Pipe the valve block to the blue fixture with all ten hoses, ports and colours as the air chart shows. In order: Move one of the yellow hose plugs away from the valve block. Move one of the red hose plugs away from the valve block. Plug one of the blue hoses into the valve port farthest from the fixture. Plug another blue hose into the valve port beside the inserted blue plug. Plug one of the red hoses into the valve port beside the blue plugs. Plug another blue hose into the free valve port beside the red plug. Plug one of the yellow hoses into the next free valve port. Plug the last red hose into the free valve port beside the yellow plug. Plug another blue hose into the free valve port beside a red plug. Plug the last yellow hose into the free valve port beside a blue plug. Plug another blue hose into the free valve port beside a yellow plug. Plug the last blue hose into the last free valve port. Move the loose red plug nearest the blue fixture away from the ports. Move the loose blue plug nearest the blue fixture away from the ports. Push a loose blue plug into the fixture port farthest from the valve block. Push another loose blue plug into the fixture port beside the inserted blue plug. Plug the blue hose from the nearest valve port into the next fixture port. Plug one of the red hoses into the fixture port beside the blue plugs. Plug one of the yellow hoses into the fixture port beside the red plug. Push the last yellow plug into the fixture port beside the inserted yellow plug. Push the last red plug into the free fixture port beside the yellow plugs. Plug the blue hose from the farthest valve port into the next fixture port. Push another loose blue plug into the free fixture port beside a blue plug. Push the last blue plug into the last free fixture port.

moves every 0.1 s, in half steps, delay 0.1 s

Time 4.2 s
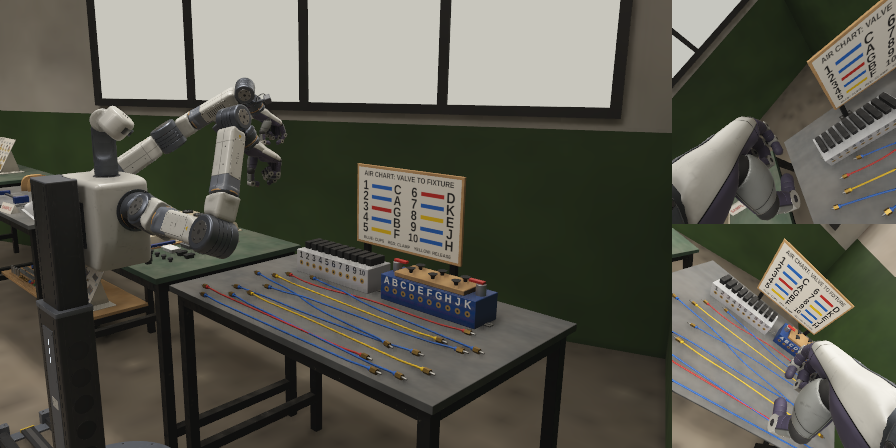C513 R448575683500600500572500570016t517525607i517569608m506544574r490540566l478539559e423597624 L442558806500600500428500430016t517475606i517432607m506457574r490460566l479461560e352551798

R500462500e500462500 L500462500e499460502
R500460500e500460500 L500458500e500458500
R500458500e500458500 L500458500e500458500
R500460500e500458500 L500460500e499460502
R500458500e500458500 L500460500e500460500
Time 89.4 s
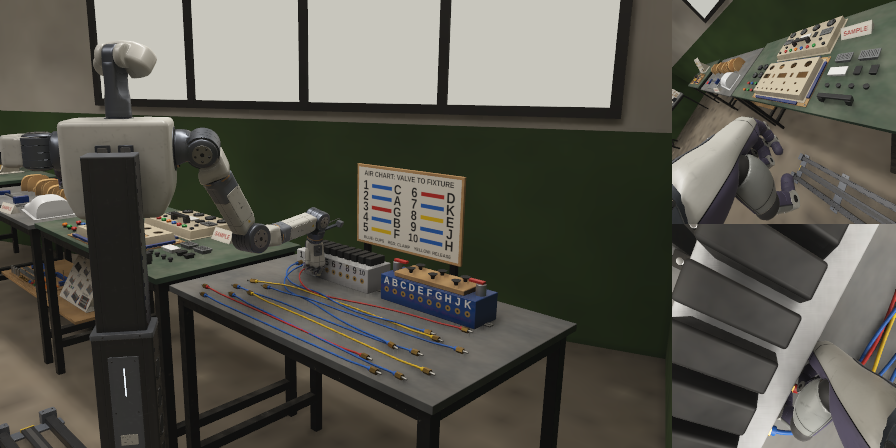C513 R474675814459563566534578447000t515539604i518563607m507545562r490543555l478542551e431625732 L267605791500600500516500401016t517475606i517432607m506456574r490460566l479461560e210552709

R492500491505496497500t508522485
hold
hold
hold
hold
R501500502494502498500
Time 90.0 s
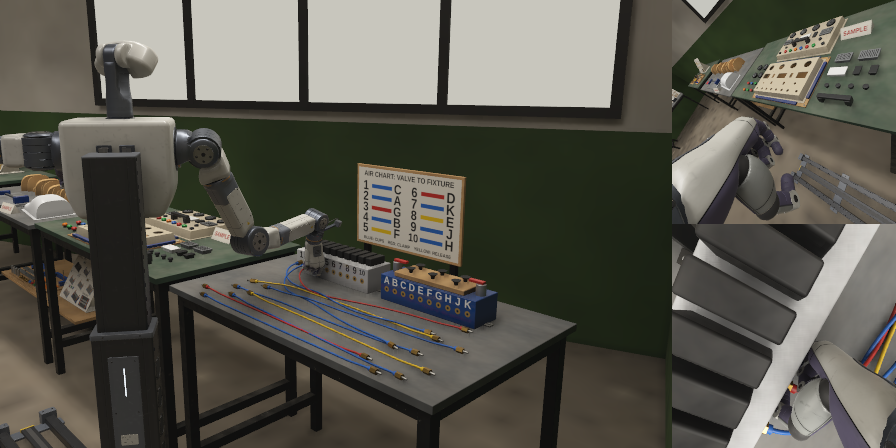C513 R473674814459562567537579450000t518539605i518562607m507545562r490543555l478542551e430627730 L268605791500600500516500401016t517475606i517432607m506456574r490460566l479461560e210552709

R506500508489504495500
R507500510482504489500
R507500510480504484500
R505500505485500485500
R500500500495494488500t505517489i504480488
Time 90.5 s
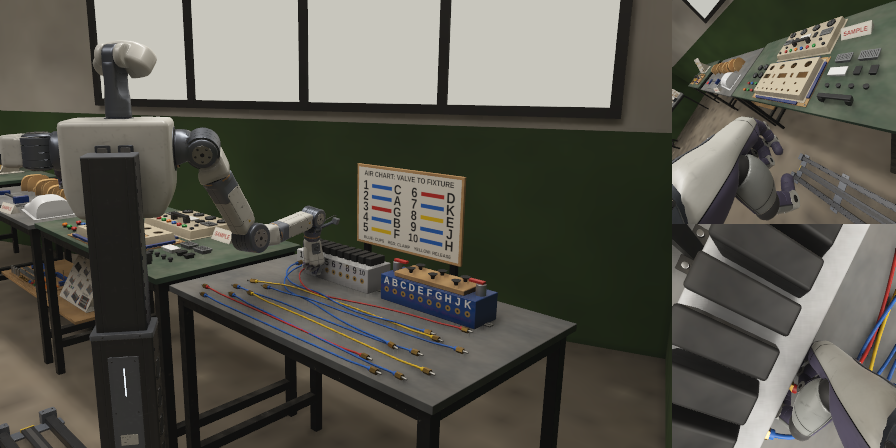C513 R474675814465572560541570441000t517539604i518562607m507545562r490543555l478542551e431625733 L267605790500600500516500401016t517475606i517432607m506456574r490460566l479461560e210552709

Rt502506497i502492497
Rt500499500i500501500
Rt499497501i499503500
Rt500495502i499505500
Rt500489502i499506499m500499505r500498504l500498504
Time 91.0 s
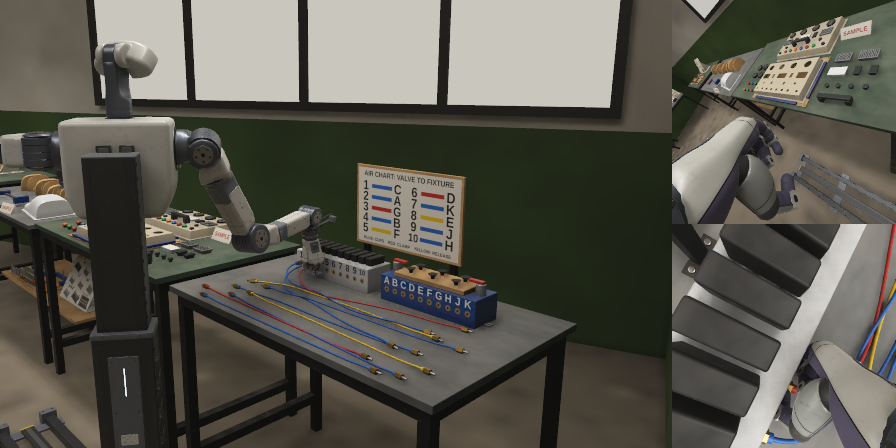C513 R474675814467575558546566441003t517537605i518564608m507545562r490543555l478542551e431626732 L268605791500600500516500401016t517475606i517432607m506456574r490460566l479461560e210552709

Rt500489502i499506500m500498507r500499503l500499503
Rt500493501i499502500m500498508r500498507l501498506
Rt500497499i500499500m499500506r500499504
R501498498m499500505l500500503
R501496496t500500499r500500502l500500502
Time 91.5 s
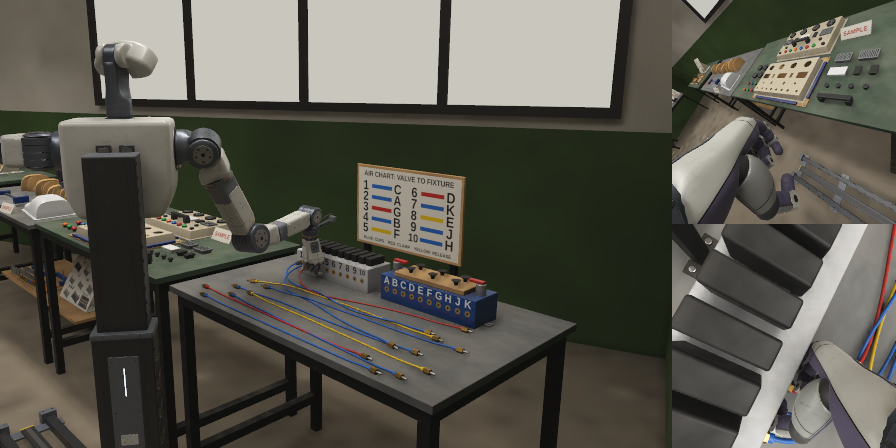C513 R474675814467575558546566441016t517526607i517570608m507543571r490541562l479540556e431626732 L268605791500600500516500401016t517475606i517432607m506456574r490460566l479461560e210552709

R501482482m500500502r500500502l500500502
R500470469501496498500l501499502
R490466468500482492500r500500502
R476466474500468485500r500500502e507510454
R464468479500458479500
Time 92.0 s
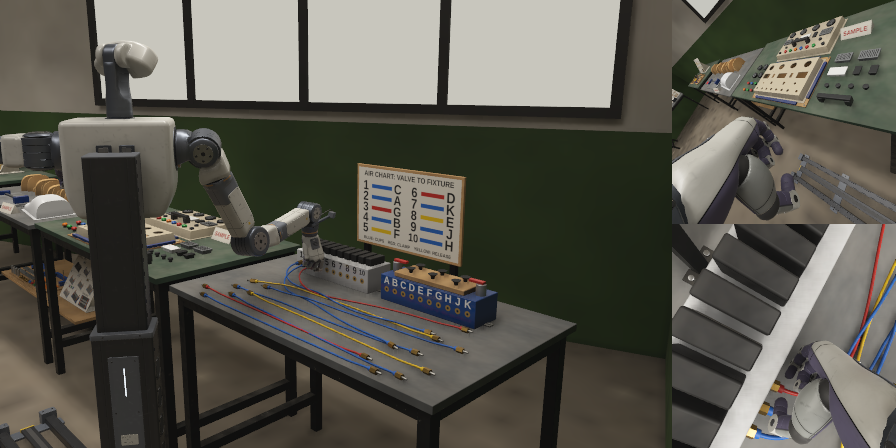C513 R474670809466576556551565443015t517526606i517569607m506543574r490540564l479539559e431627727 L268605791500600500516500401016t517475606i517432607m506456574r490460566l479461560e210552709

R459470482500454477500
R455474481500450477500
R452478478500450477500
R446488472498448477500
R439500466498450477500
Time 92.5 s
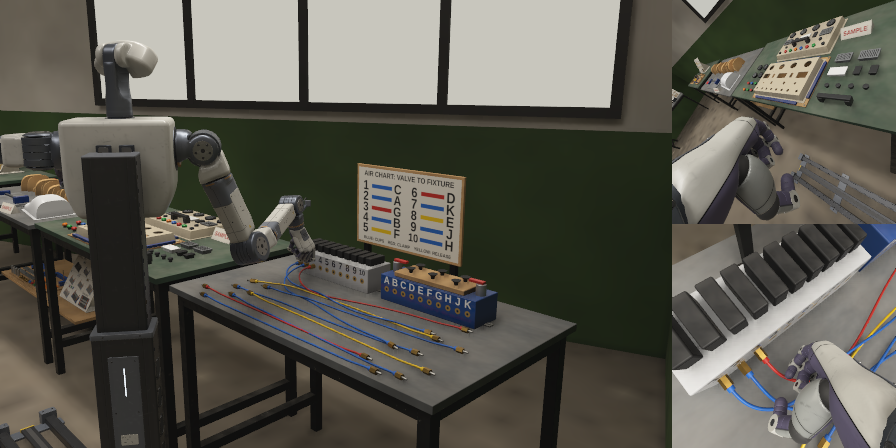C513 R462662802462583540582550472015t517526606i517569607m506543574r490540566l479539559e432630713 L268605791500600500516500401016t517475606i517432607m506456574r490460566l479461560e210551709

R434508462501448475500e509500426
R432512462500450477500e512494427
R430512461500450477500
R432514462500450477500
R430514461500450477500
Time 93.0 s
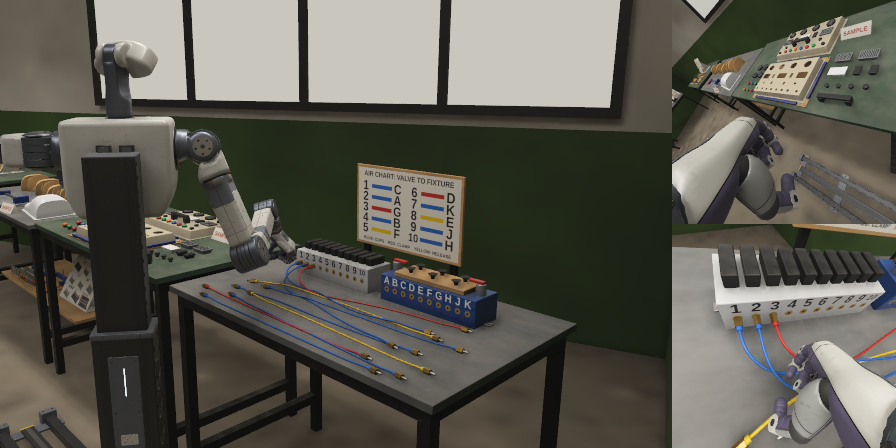C513 R445664792468592523594530514015t517526606i517569607m506543574r490540566l479539559e435629695 L268605791500600500516500401016t517475606i517432607m506456574r490460566l479461560e210551709

R430514461500450477500
R430514459500450477500e522480452
R430514459500450477500e525478457
R436514463500454479500e519480468
R443512467499458481500e515484475
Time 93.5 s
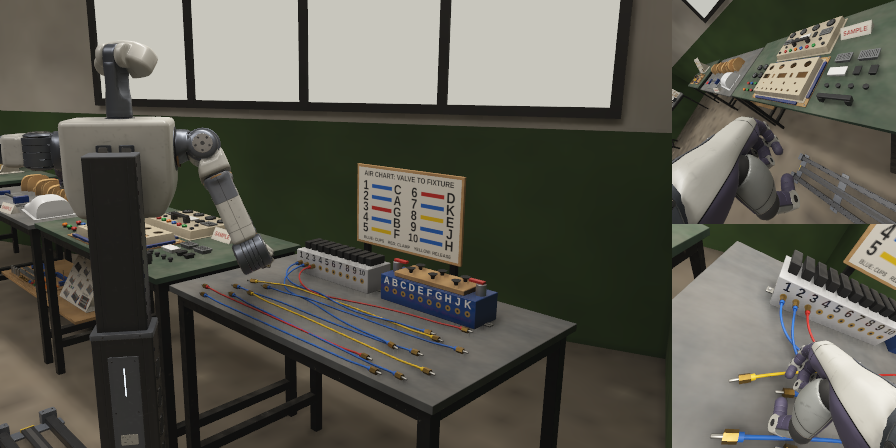C513 R427668781481598511582509556015t517526606i517569607m506543574r490540566l479539559e439625681 L268605791500600500516500401016t517475606i517432607m506456574r490460566l479461560e210552709

R451510474501466484500e513488483
R464508479501476488500
R480504488500486494500
hold
hold
